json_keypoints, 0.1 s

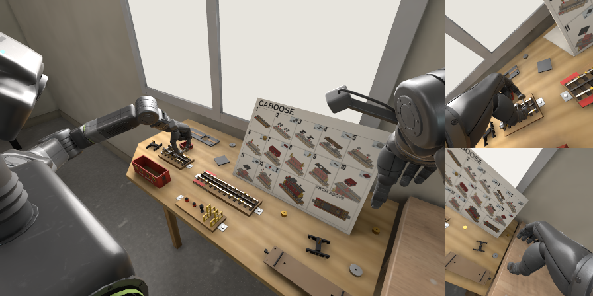R 442 -330 299, 0 0 -100, 100 0 0, 62, tips 15 9 124, 21 85 126, 4 86 125, -12 86 122, -28 88 109. L 513 298 84, 0 0 -100, -100 1 0, 22, tips 15 -20 124, 15 -69 125, 6 -45 62, -10 -43 56, -22 -42 51. Base. Camera 53 -312 586, 62 54 -56, 64 -77 -3
{"right": {"points": [441.8, -329.7, 418.7, 400.9, -329.8, 298.7, 482.7, -329.6, 298.7], "thumb": [15.1, 8.7, 124.4], "index": [20.9, 85.2, 125.5], "middle": [4.1, 85.7, 125.3], "ring": [-12.4, 86.2, 121.6], "little": [-27.9, 88.2, 108.8]}, "left": {"points": [512.5, 297.0, 203.6, 491.8, 297.8, 83.5, 533.8, 297.3, 83.6], "thumb": [15.1, -20.5, 124.2], "index": [15.3, -69.4, 125.3], "middle": [6.5, -45.4, 62.5], "ring": [-10.1, -43.2, 55.7], "little": [-22.0, -42.1, 51.0]}, "base": [0.0, 0.0, 0.000]}

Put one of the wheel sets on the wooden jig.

{"right": {"points": [441.8, -329.7, 418.6, 401.0, -329.8, 298.6, 482.6, -329.6, 298.6], "thumb": [15.2, 8.3, 124.4], "index": [20.9, 85.0, 125.5], "middle": [4.1, 85.5, 125.3], "little": [-28.0, 88.2, 108.8]}, "left": {"points": [509.8, 257.2, 214.2, 496.6, 258.0, 94.1, 523.5, 257.8, 94.2], "thumb": [15.5, -31.6, 122.2], "index": [16.2, -58.0, 123.1], "middle": [6.5, -45.4, 62.4], "ring": [-10.4, -42.6, 55.6], "little": [-21.6, -42.1, 51.2]}}
